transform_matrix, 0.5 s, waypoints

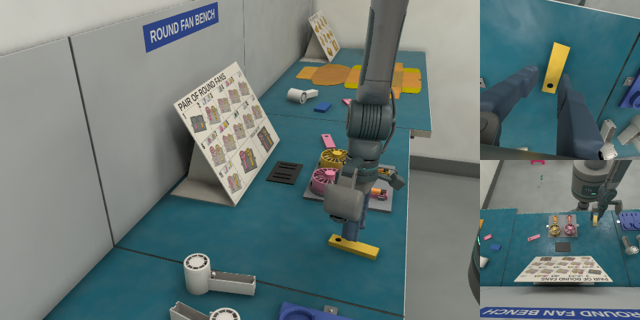R 405 73 45, 1 13 -99, 4 99 13, 37. Base. Camera 260 798 594, 43 -77 -46, -88 -47 -3
matrix: -0.999 0.042 0.011 0.405 0.043 0.991 0.126 0.073 -0.005 0.126 -0.992 0.045; gripper: 0.037
base: 0.000 0.000 0.000

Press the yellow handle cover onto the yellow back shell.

matrix: -0.999 0.051 0.010 0.407 0.052 0.991 0.126 0.080 -0.003 0.126 -0.992 0.014
